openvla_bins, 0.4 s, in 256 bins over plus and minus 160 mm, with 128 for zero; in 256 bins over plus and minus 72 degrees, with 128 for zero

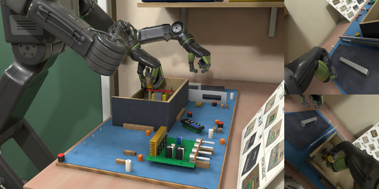R 28 -36 1154, 0 96 29, 100 2 -9, 19, tips 18 29 125, 24 63 126, 6 64 125, -10 43 56, -22 42 51. L 247 -89 1339, 12 98 16, -67 -4 74, 11, tips 18 -28 106, 18 -66 108, 6 -43 74, -10 -40 66, -22 -39 60. Base. Camera 390, -1 -96 -29

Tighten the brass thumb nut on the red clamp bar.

128 128 128 128 60 108 89 127 123 128 127 133 128 128 132 128 128 126 132 128 127 131 128 128 128 128 128 128 30 128 128 128 128 128 128 128 128 128 128 128 128 128 128 128 128 128 128
